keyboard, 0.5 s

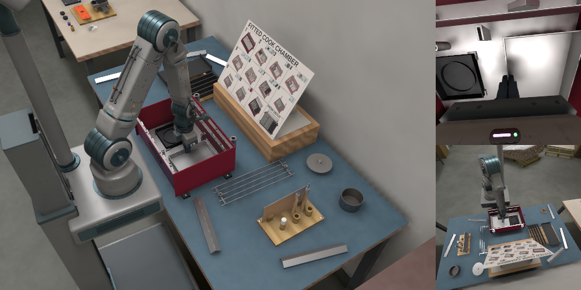R -127 1195 1073, 0 100 0, 51 0 -86, 1. Base. Camera 1252, 0 74 68, 100 0 0

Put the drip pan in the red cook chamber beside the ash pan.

> a1 f6 x1
